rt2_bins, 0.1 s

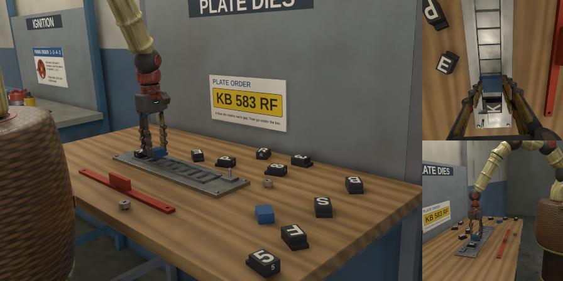R 480 427 63, 0 0 -100, -93 -36 0, 47. Base. Camera 188 -857 440, 34 90 -27, 93 -37 -6

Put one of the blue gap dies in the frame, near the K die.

0 128 128 124 128 128 128 180 128 128 128
